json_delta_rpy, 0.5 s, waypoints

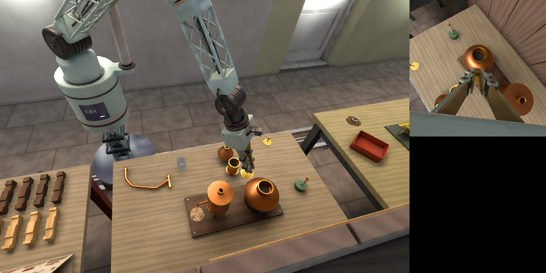R 669 678 255, 28 29 -91, 73 -68 0, 12. Base. Camera 1067 343 1027, -60 19 -78, 24 97 5

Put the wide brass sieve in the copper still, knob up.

{"arm": {"position": {"x": 64.6, "y": 68.3, "z": -16.0}, "rotation": {"roll": 0.7, "pitch": -1.3, "yaw": 0.8}, "grip": 0.06}, "base": {"forward": 0.1, "left": -0.3, "turn_left": 0.0}}
